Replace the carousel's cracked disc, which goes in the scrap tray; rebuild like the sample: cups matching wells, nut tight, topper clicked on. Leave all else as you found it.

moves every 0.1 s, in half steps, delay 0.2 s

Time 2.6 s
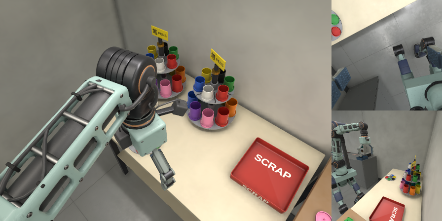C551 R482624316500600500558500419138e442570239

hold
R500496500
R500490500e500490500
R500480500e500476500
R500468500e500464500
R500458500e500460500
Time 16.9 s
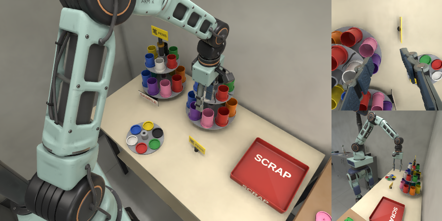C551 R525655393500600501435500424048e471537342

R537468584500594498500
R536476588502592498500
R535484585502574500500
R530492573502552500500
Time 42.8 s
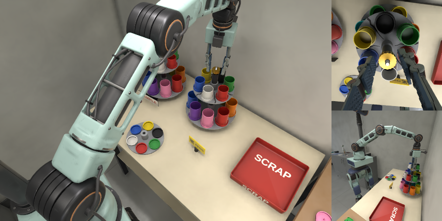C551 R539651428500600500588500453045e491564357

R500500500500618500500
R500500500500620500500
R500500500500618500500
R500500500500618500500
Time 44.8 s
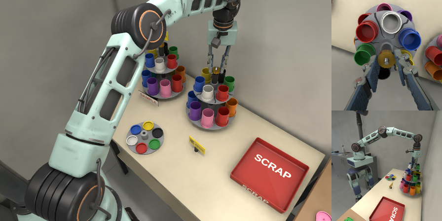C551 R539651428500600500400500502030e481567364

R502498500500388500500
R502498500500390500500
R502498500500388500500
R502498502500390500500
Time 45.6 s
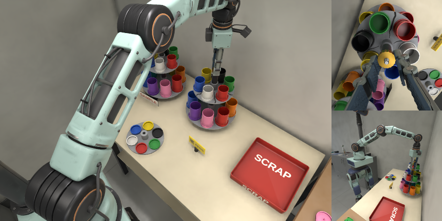C551 R539651428499600500518500402030e487564359

R503496503500392500500
R503496503502390500500
R501496504502388502500
R501496506502390502500
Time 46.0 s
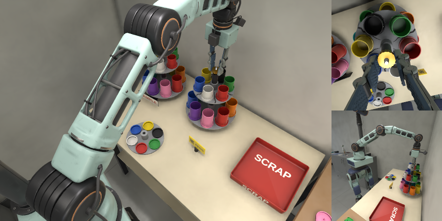C551 R539651427500600499584500446030e491564357

R499496506502388502500
R499496506502388502500
R499494504502388502500
R497494505502388502500
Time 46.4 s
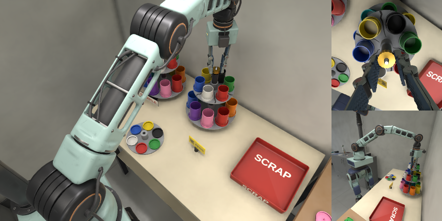C551 R539651427500600499599500516030e493564355

R497494505500390502500
R497494505500388502500
R497500503500390502500
R497500503502388502500
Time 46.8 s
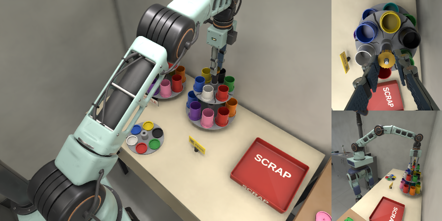C551 R540650427501600499555500584030e496565353

R497498503502390502500
R497498503500396502500
R497498503500438502500
R497500503500478502500
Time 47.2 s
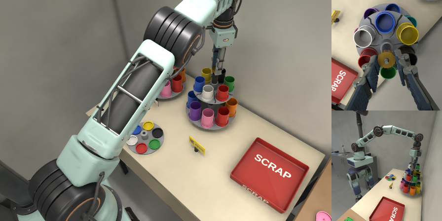C551 R540650428501600500465500594030e500566350

hold
hold
R496488501
R496474501
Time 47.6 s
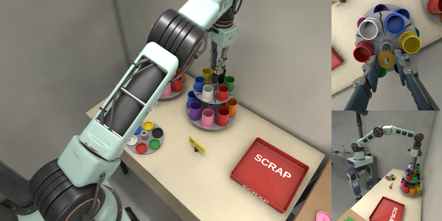C551 R540650428500600500448500585030e501566350

R496458501
R494450499
R479458490500502500500
R464472477500504500500
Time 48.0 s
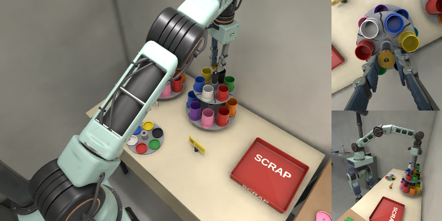C551 R539644428500600500448500585030e500564350

R444500461500510500500
R428530450500516500500e468428458
R425556449498520500500e467444468
R428570450498520502500
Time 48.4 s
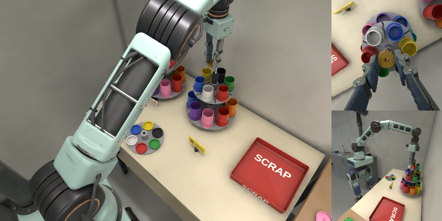C551 R532640423500600500451500587030e497554344

R435582455498522502500
R440590460498522502500
R448594466500522500500
R456598469500522500500
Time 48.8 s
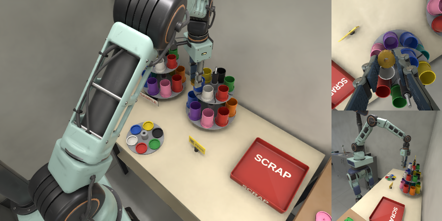C551 R515657411500600500467500595030e490545339

R463604473500520500500
R469606480500520500500
R474610483500522500500
R483608487500520500500
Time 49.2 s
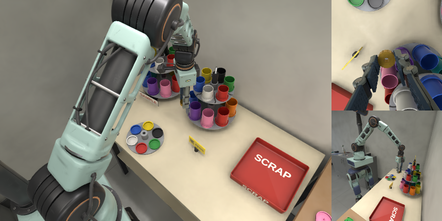C551 R506680405500600500483500598030e490550346

R490598490500516500500
R493586495500510500500
R498560498502506500500
R498538498
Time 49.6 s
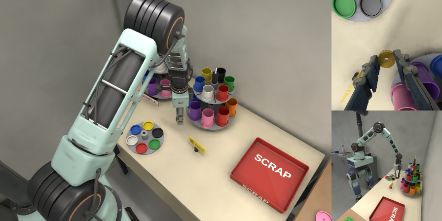C551 R502703403500600499497500600030e492562355

R500516500
hold
R500498500
hold
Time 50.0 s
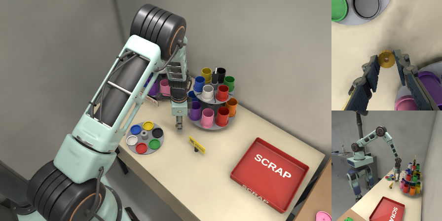C551 R502710403500600500498500600030e492566357

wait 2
R500508500
R502518498
R502526498
R500528498
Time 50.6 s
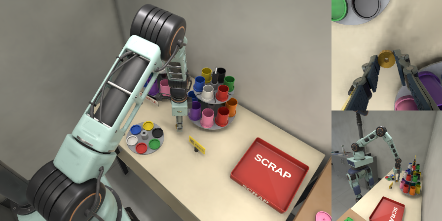C551 R502711403500600500498500600030e492567357

R500524500
R500516500500500498518
R500510500
R500506500
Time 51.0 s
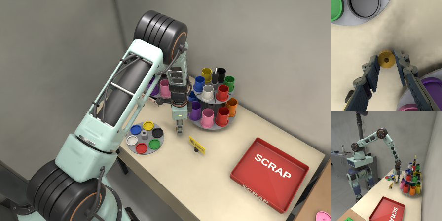C551 R502717402500600500498500600030e493571359

hold
hold
hold
hold
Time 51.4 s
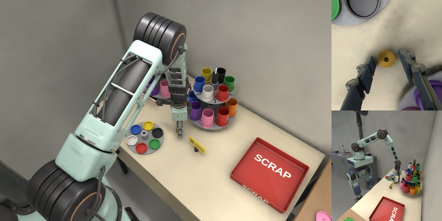C551 R502718402500600500498500600048e492572360

hold
R500488500e494490499
R500470500e492476493
R500442502500506500500e490456482
R502420502500518500500e486442472
R505402503500542500500e477430468
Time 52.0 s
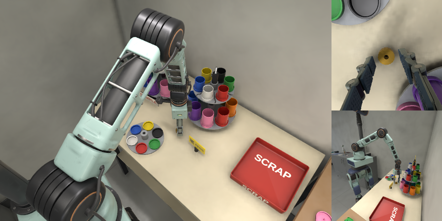C551 R502713402500600500499500600048e491569359

R508390507498566500500e466428466
R512386510498580500500e460432468
R519386512498588500496e459440470
R524386517500590500500e460450474
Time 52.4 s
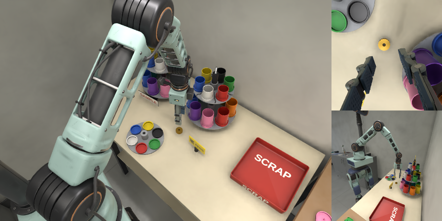C551 R503691403501600500535500594048e486555353

R529390522500590500500e463462479
R537396527498588500500e471476490
R546400531498588502500e481488498
R558406539500588500500
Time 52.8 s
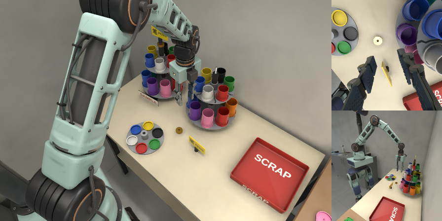C551 R509667407500600500586499551044e477543346

R565416545500588500500
R570434550498584500500
R579448554498582498500
R579472552500564498500
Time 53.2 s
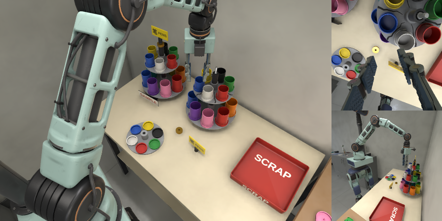C551 R521646416499600500599501487044e475543348

R569492546502542500500
R552508532500520500500
R533514519500508498500
R515510511
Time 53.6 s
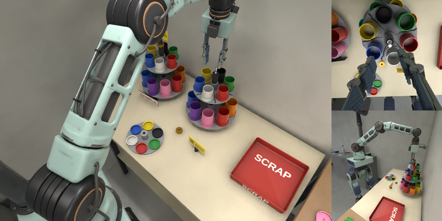C551 R537641427499600499585500447044e485560358

hold
hold
hold
R500510500
